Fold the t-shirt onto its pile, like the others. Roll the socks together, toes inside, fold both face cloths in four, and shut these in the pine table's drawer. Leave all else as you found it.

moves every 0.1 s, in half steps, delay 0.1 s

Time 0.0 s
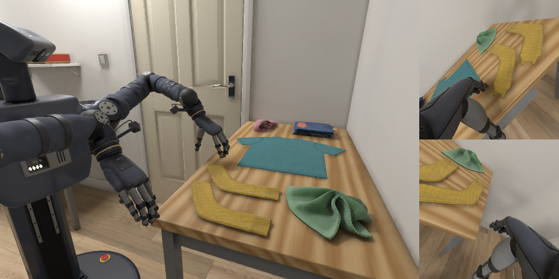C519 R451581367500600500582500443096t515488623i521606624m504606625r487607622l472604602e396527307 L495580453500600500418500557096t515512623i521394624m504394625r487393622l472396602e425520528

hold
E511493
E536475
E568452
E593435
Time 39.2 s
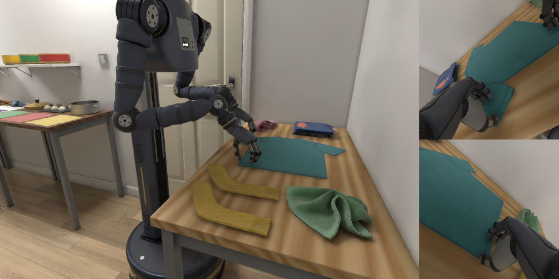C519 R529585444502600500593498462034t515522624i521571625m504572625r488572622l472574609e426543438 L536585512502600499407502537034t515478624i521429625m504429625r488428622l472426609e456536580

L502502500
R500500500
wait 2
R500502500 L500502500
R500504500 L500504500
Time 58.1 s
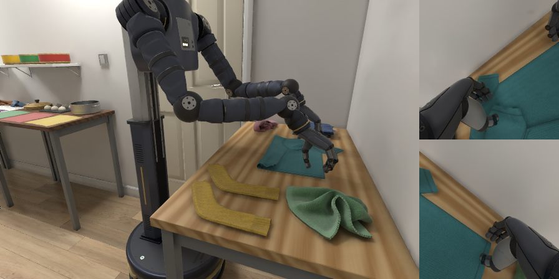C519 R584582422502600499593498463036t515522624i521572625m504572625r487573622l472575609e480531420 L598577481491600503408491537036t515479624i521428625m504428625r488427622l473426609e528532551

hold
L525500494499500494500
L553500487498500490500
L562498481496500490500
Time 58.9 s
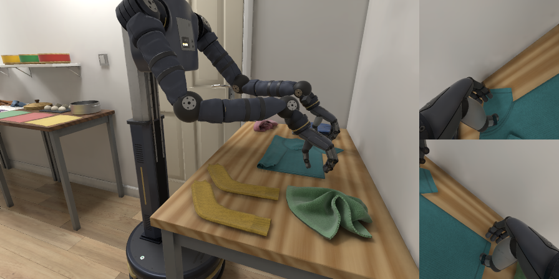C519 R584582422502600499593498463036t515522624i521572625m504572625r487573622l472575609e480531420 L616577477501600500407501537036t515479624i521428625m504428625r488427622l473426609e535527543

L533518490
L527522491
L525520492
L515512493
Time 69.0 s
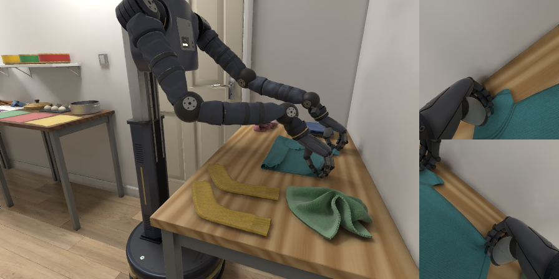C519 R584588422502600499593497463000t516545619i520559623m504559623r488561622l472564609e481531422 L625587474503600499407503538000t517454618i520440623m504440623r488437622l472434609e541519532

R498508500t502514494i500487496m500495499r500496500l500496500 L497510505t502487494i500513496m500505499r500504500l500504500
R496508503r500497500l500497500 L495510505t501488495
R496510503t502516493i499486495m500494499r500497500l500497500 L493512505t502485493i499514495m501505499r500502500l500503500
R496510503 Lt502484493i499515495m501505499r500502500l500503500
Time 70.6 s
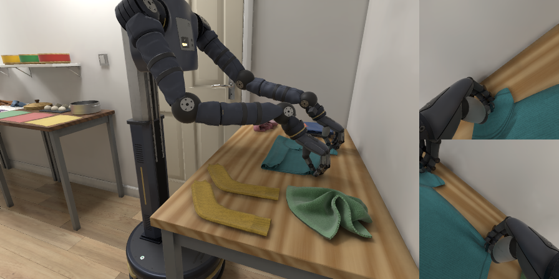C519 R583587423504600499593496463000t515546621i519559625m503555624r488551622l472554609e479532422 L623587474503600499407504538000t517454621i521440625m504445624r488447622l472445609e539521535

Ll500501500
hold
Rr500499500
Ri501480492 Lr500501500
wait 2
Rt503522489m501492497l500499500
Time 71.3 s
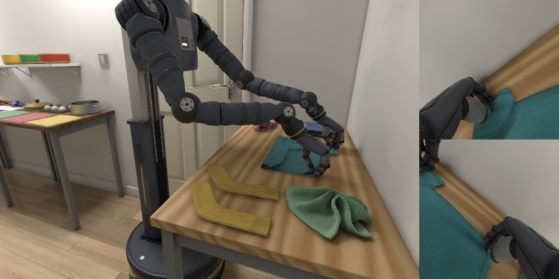C519 R583587423503600499593496463000t516546621i523558626m504554624r488551622l473553609e479532422 L623587474503600499407504538000t517454621i521440625m504445624r488448622l472446609e539521535

Rt503522488 L497516505
L497514505
R500506500500500498500i496481492m500492496r500499500 L495502507500498500500
R498498502497500494500 L493490507499498496500t502479489
R496492503497500492500 L493476507499498492500
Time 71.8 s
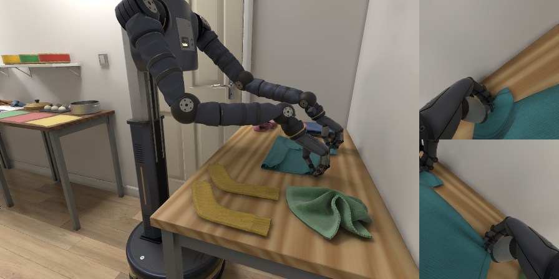C519 R583587423505600498593495463000t517547621i524557626m504554625r488550622l472552609e478532422 L622586475504600498407505537000t517453621i521440626m504445624r488449622l472446609e538522536

R496488501496500490500t503523488l500499500 L489468506496500490500l500501500
R494486501496500490500 L483466507496500490500
R492486503496500490500m501492496 L481470507496500490500
R494486503496500490500i495481492r500499500 L479472508496500490500
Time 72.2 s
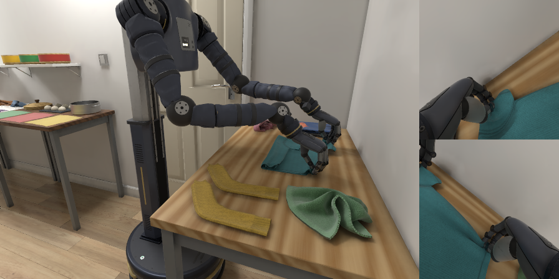C519 R582585423512599496592488463000t517547621i525556626m504554625r488550622l472551609e475534422 L620580476511599496408512536000t517453621i521440626m504445624r488449622l472447609e535527542

R492488501496500490500 L475474508496500490500
R490490502496500490500 L471476509497500492500i498521492
R490490502496500490500t502523488i491484493m501491496l500499500 L469478511497500492500
R490490504496500490500 L467480512496500490500i499521492
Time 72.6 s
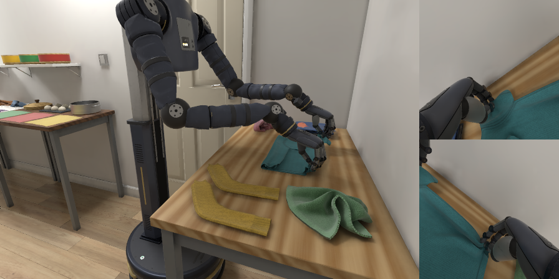C519 R580582424519598493591480463000t517548621i529553625m504554625r488549622l472551609e470536422 L614574478518598493409519536000t517453621i519440626m504445624r488449622l472447609e529531549

R490490504496500490500 L468484514496500490500t503478489m500507497
R490494504497500492500i495481491 L466488514496502490500
R490494504496500490500t504522487r500499500 L464490514496502490500t502478488i500522491
R489498504496500490500i497480491 L464494514496500490500t502478488m501508497r500501500l500501500
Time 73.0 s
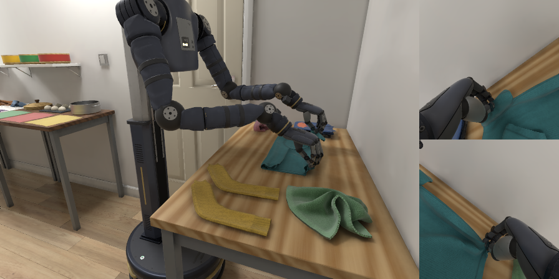C519 R579580424525596490589473464000t515549621i522556626m504555626r488549622l472550609e466538422 L607570481525596490411527536000t517453621i520439626m504446624r488449622l472447609e522536556

R489498506496500490500 L466496514496500490500
R490500504496500490500 L466500514497500492500
R490500504496500490500 L466504514497500492500m501508496
R491502506494500491500 L468508514496500490500e464510524
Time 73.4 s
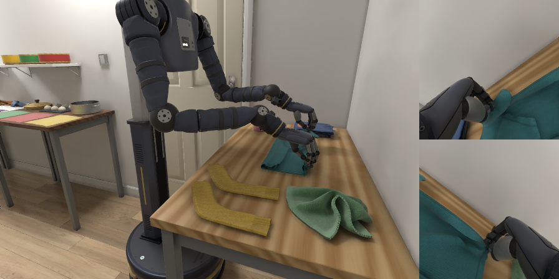C519 R577579425532594487587465465000t514549621i520556626m504555626r488548622l472550609e461539424 L600570484532594488413534535000t517452621i515440626m504446625r488449622l472448609e514539561

R493502505494500491500 L468510514496500490500e463510522
R492506503496500490500 L470514513496500490500e460510517
R492506503496500490500 L473518511496500490500e460510513
R492510503496500490500e487504504 L477520508496500490500e461508507
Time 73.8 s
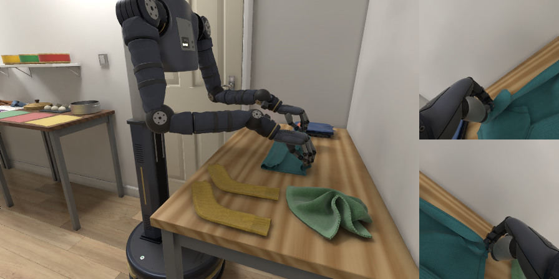C519 R575580426539591484584458466000t514549621i520556626m504555626r488548622l472550609e457541426 L593572487539591485415541534000t517452621i516440626m504446625r488450622l472448609e505541566

R494510501496500490500e490500500 L479522508496500490500e460508503
R494512501496500490500e490502500 L483526507496500490500e461506498
R494512503496500490500e490502504 L487530506496500490500e462508494
R496512501496500490500e493502505 L489530504494500491500e463508488
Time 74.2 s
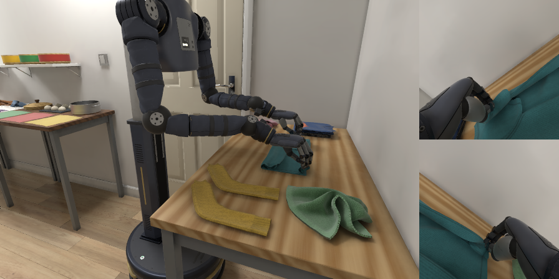C519 R574582426545587482581451468000t514549621i520556626m504555626r488548622l472550609e454542427 L589577489545587483419548533000t517452621i516440626m504446625r488450622l472448609e497543567

R498512500496500490500e495502505 L492528503496500490500e474504488
R498508502 L496520501e487502494
Le498500498
hold
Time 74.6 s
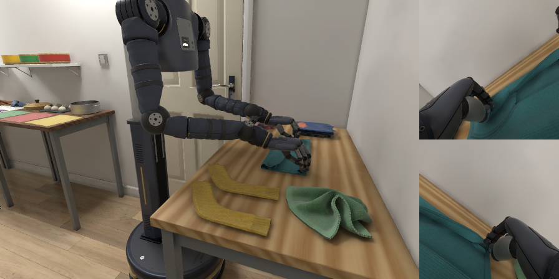C519 R574584426550584480578446469000t514549621i520556626m504555626r488548622l472550609e453542428 L588582489550585481421553532000t517452621i516440626m504446625r488450622l472448609e491544565

hold
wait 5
R496500501 L496500501498500500500
R492500503 L494500503
R490500504 L492498503
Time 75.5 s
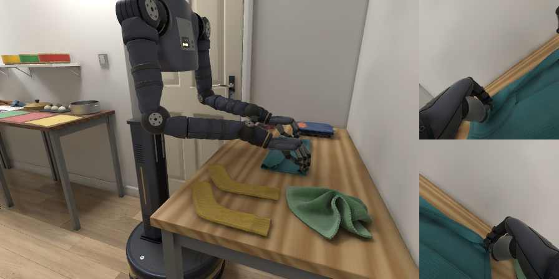C519 R574584426550584480578446469000t514549621i520556626m504555626r488548622l472550609e452542428 L588582489549585481421553531000t517452621i516440626m504446625r488450622l472448609e491544565

R490500504500500502500t505522488 L494498503i504521492
R494498503503500506500t503515493i500484494m500492496r500502500l500502500 L496498501501500504500t501485493i504519493m501505497r500499500l500499500
R496498501506500509500t502499500i501494497m500498498r500508500l499505500 L498498500504500510500t498501500i503510497m500499500r500494500l499494500
R498498500504500510500t501488503i501501499m500503499r500510500l500510500 L498498500504500511500t495512503i501502499m500493502r500492500l501494500
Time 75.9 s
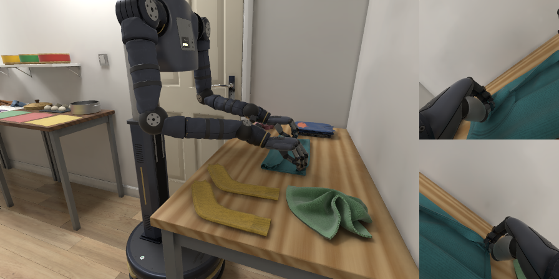C519 R572584427548586481579448468000t514549621i520556626m504555626r488548622l472550609e451542427 L586582489548585480421552531000t520452621i520440626m504449623r488449622l473448609e490544566

R498498500504500511500t501486503i500502499 L498498500504500511500t494515504i500501499m499491502r500492500l501494500
R498498500504500511500t501483503i500504499m501506499r500507500l500507500 L496498501504500511500t495516503i500498499m500491501r500494500l500493500
R498498500504500511500t500491501m500504500r500505500l500505500 L496496501504500511500t498509501m500495500r500496500
R496498503504500511500t500495500i500505500m500505500r500505500l500505500 L498496502506500511500t500504500i500496500m500497500r500496500l499494500
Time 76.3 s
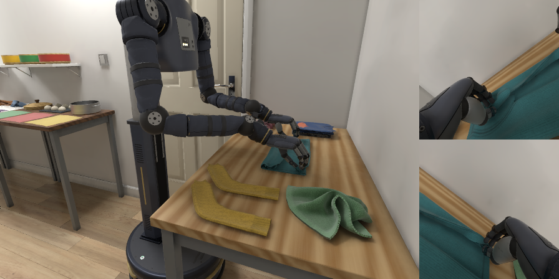C519 R571584427541590484583456466008t515535624i521558625m504558625r488558622l472560609e453541424 L585582490541590483416544533010t515466624i521441625m504440625r488441622l473440609e495543569

R496498503504500511500t500497500i500505501m500504501r500505500l501505500 L498498502506500511500t501502500i500496500m500497500r500496500l500496500
R498498500504500510500r500504500l501504500 L498498500504500511500i500496500m500497500r500496500l500496500
R498498500506500509500t500496500i500504500m500504500r500505500l500505500 L498498500504500511500t500503500i500496500m500496500r500496500l500496500
R498498500506500511500i500503500 L498496500504500510500t500503500i500497500m500497500r500496500
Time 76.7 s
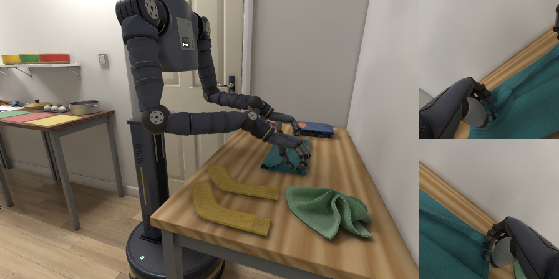C519 R570584428533593486587464465019t515530624i521564626m504564625r488564621l473566609e455540422 L585581490533593487413536534019t515470625i521436625m504436625r488436622l473434609e499542570

R498498500504500511500t500497500i500503500m500503500r500503500l500503500 L498496500504500510500t500504500i500497500m500497500l500497500
R498498500504500511500t500497500i500503500m500503500r500503500l500503500 L496498501504500511500t500504500i500497500m500497500r500497500l500497500
R498498502504500511500 L496498501506500511500
R496498503506500513500m500502500 L496498503506500513500l500498500
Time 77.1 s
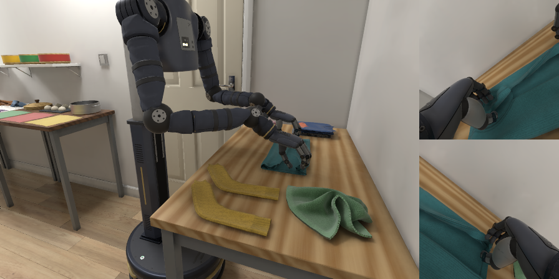C519 R569583428525596490589473464026t515526624i521568625m504567625r487568622l472570609e457539420 L584581490525596489410527535027t515474625i521433625m504432625r488432622l473430609e503541570

R494498503507500517500 L494500503507500517500r500499500e527492504
R492498501507500519500 L492500503507502519500
R492498503507500519500 L492498503507502519500
R494498501507500517500 L492498503507500519500
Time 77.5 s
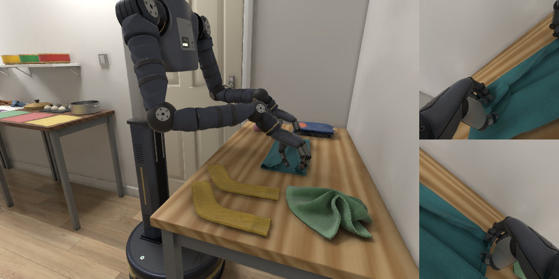C519 R567583429513599495592486463029t515525624i521569625m504569625r487570622l472572609e461537418 L582581491514599494408515537030t515476624i521431625m504431625r488430622l473428609e508540570

R492500503507500517500 L492500503507500517500
R492500503507500517500 L492500501507500517500
R494498503507500517500 L490500502507500517500
R492498503504500511500 L489500504504500511500
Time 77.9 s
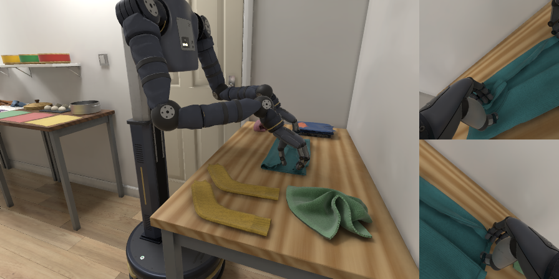C519 R565583430500600500593500463029t515525624i521569625m504569625r487570622l472572609e464536417 L580581492500600500407500537030t515476624i521431625m504431625r488430622l473428609e512539568

R489498504503500506500 L483500509501500506500
R483500505 L479500510501500504500
R485498507500500502500e493500493 L479498508
R487498506501500504500 L481500507502500502500
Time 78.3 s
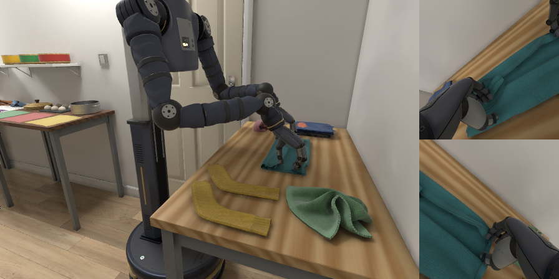C519 R563583431494600503593506463029t515525624i521569625m504569625r487570622l472572609e465536417 L576581493494600502407493537030t515476624i521431625m504431625r488430622l473428609e512539569

R487498504 L481500507
R487500504500500502500 L481500507501500504500
R485500505500500502500 L481500507
R485500507503500504500 L481500509502500502500
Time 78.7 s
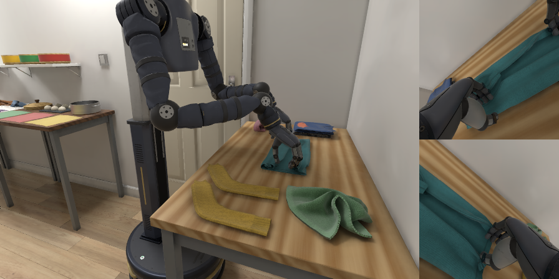C519 R560583432492600503592508463029t515525624i521569625m504569625r487570622l472572609e463536416 L572581495492600503408491537030t515476624i521431625m504431625r488430622l473428609e509539571

R485496505 L482496511502500502500
R483482495500500498500 L489484516500500500500
R479468483497500496500 L494472523497500496500
R476460478497500494500 L496466527497500494500
